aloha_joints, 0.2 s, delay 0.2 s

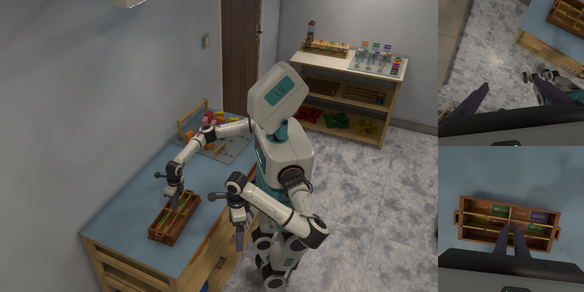R joints 78 11 -83 65 -107 89 84, 560 -56 88, 6 -3 -100, -50 -86 0, 15. L joints 156 75 -123 108 -64 115 -146, 330 400 376, 0 0 -100, 0 -100 0, 128. Torso joints 390. Base. Camera 498 1281 1481, -10 -79 -61, -99 15 -2
[2.729, 1.307, -2.141, 1.889, -1.122, 2.011, -2.541, 1.00, 1.361, 0.186, -1.444, 1.141, -1.863, 1.555, 1.470, 0.12, 0.390, 0.000, 0.000, 0.000]

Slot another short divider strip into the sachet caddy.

[2.729, 1.307, -2.141, 1.889, -1.122, 2.011, -2.541, 1.00, 1.387, 0.472, -1.407, 1.473, -1.800, 1.626, 1.375, 0.14, 0.390, 0.000, 0.000, 0.000]
